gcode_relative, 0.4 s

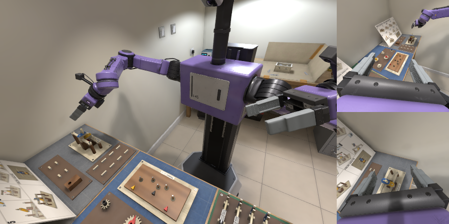R 583 -366 190, 52 -59 -62, -75 -66 0, 94. L 380 276 326, 65 -69 -32, -76 -57 -29, 94. Base. Camera 705 318 537, -57 -59 -57, -68 73 -7

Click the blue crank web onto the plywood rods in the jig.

M2
